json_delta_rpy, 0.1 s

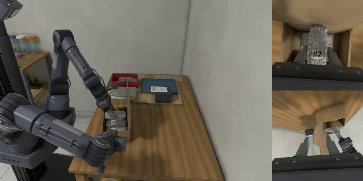R 582 -176 171, 2 87 -49, -100 4 2, 45. L 479 57 110, 40 14 -91, 32 -95 0, 52. Base. Camera 791 -772 741, -19 85 -48, 98 22 0

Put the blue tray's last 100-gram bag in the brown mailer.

{"left": {"position": {"x": 0.6, "y": 0.1, "z": -1.5}, "grip": 0.44}}
